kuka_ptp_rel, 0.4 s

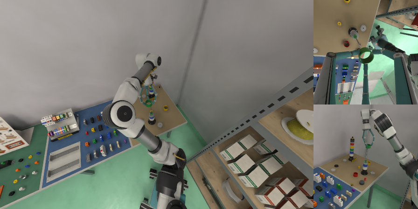R joints 147 0 84 96 31 106 -36, 318 -517 343, -14 29 -95, -41 85 33, 46, tips 0 -29 199, 26 15 199, -25 14 199. Torso joints 234. Base. Head -74 53. Camera 130 -79 948, 17 -58 -80, -96 -28 0

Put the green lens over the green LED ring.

PTP_REL {A1 -0.88, A2 2.82, A3 0.01, A4 -0.69, A5 1.48, A6 -2.97, A7 -0.93}
GRIP(31.0)
